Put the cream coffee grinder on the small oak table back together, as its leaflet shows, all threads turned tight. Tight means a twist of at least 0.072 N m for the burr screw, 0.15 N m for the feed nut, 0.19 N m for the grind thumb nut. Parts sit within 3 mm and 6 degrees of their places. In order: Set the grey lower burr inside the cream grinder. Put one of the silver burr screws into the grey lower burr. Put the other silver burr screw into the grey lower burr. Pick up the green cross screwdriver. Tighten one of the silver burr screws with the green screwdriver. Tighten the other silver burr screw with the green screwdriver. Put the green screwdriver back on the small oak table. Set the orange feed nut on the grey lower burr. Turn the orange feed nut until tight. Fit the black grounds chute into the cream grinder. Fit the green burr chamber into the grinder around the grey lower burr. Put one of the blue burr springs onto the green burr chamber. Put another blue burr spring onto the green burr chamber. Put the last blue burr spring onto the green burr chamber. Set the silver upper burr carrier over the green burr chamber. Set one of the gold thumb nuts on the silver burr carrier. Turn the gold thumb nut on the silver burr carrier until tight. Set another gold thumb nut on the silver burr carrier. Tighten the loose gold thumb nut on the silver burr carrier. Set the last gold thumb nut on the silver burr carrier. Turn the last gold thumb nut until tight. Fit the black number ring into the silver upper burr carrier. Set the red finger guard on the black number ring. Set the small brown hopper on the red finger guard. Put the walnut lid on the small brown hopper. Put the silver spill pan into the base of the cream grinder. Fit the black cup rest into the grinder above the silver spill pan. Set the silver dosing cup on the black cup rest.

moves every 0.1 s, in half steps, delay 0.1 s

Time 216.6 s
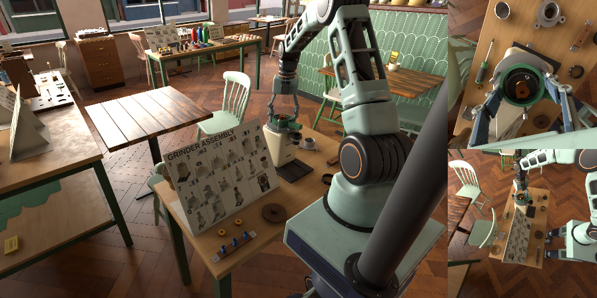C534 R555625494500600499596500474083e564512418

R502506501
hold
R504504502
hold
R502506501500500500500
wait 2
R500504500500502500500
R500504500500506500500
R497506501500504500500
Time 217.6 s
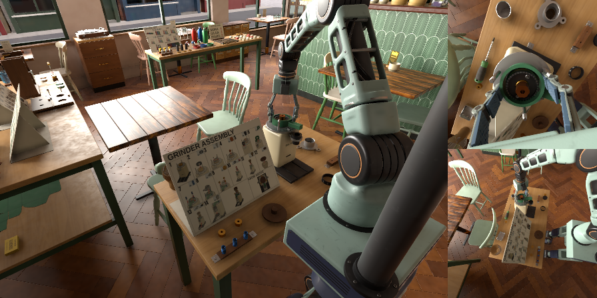C534 R555625493500600499597500475083e564512418

R497506501500496500500
R497504501502492501500
R497504501
R498506504501502503500
R500506504499506502500
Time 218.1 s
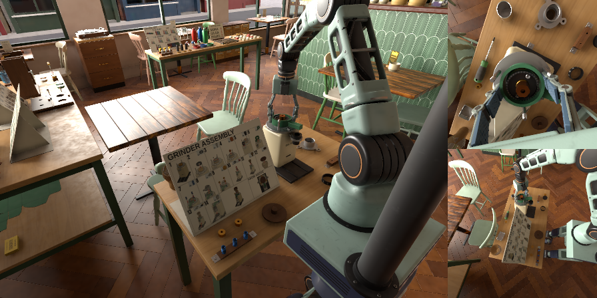C534 R554625493501600500597499476083e563512418

R500506504
R501504503501498503500
R503504504502494501500
R504506502502494501500
R504506500
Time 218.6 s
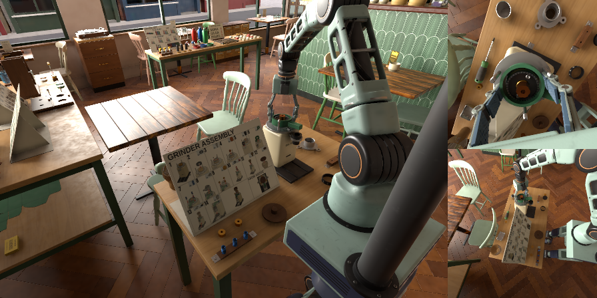C534 R554625493500600499597499476083e564512418

R505506503
R506504501
hold
R507506499
hold
R504504500
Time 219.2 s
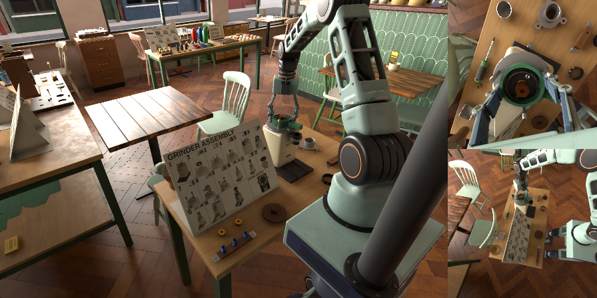C534 R555625493500600500597500477083e564511418

R503504499500500500500
R503506499500504500500
R501506498500508500500
R498504499500504500500
R497506501500496500500
R497506501500492500500
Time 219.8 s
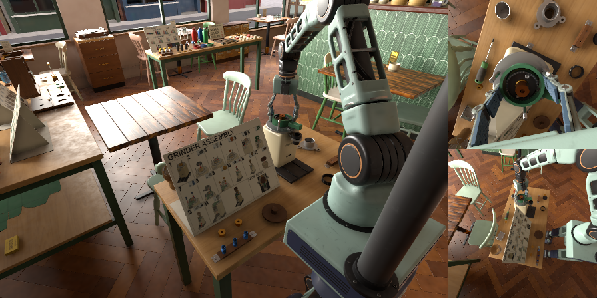C534 R555625493500600500597500474083e564511418

R496504503
R497504501501502503500
R497504501501504503500
hold
R498506499
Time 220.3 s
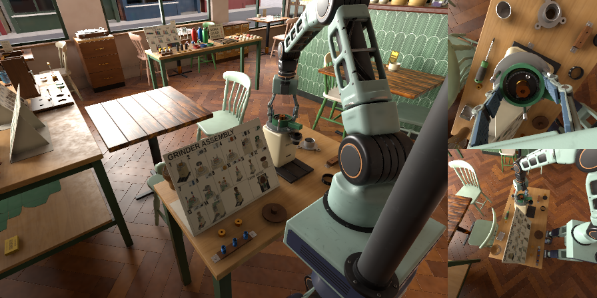C534 R554625493501600500597499475083e563512418

hold
R497504501499502502500
R497506501499506502500
R496506503502502501500
R497506501502496501500
R499504502501492503500
R501504503501496503500
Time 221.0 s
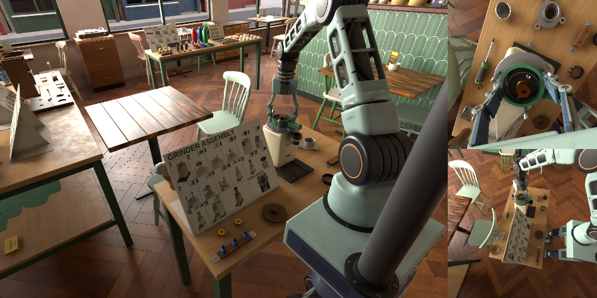C534 R554625494501600500597499475083e563512418

R504506505501502503500
R506506506
R506506506
R509504505502500501500
hold
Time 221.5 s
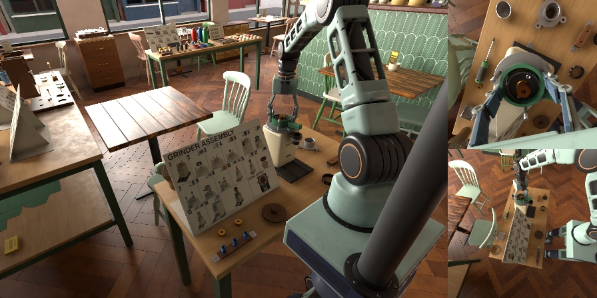C534 R554625494500600499597500475083e564512418

R512506504
R512506502
R513506500
R513504500
R512506499
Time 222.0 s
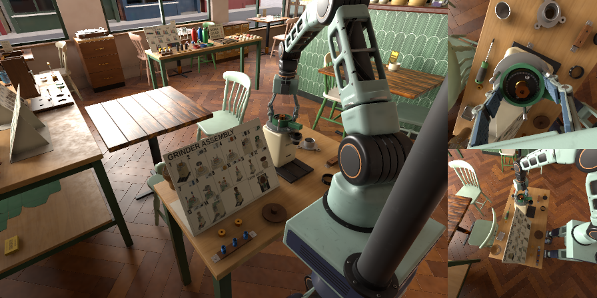C534 R555625493500600500597500474083e564512418

R510506499
R508506498
R507506495
R506504494
R504506493498500499500
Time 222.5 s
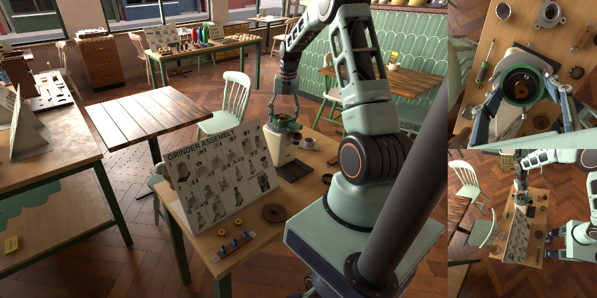C534 R555625493499600501597501474083e564511417

R502506492498502499500
R500506491
hold
R501506494
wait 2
R501508494496498498500
R500510496495496497500
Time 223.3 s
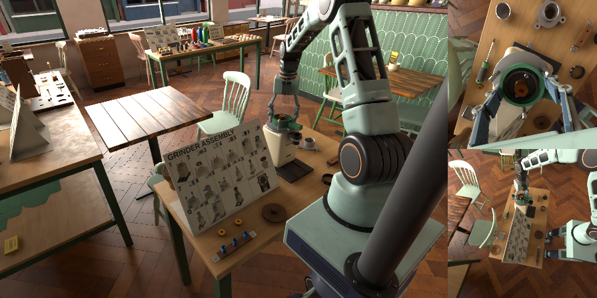C534 R555625493499600501596501474083e564510417

R500514496495494497500
R502516496
R503518495497498501500
R501500498499500502500
hold
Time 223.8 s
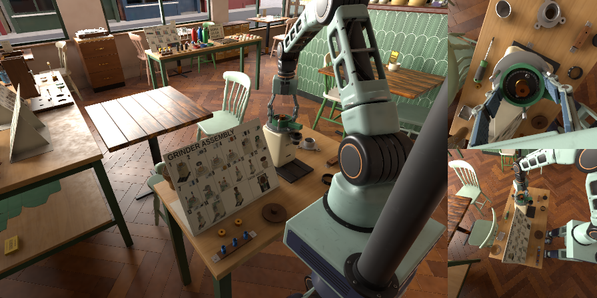C534 R554625493501600499597499476083e563512418

hold
R503500499
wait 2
R504500497
R505502496498498499500
R505504496
hold
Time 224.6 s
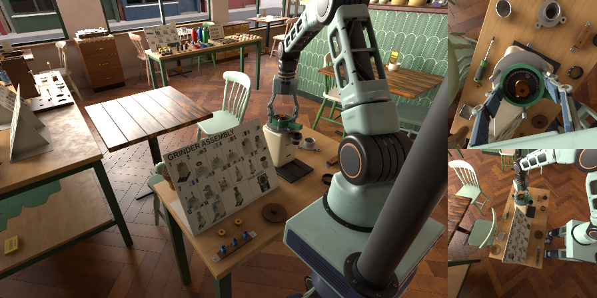C534 R554625493500600499597499477083e564512418

hold
R504506497
hold
R503508499498502499500
hold
R501506498
hold
hold
R503506499
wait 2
R504504497
R503506495
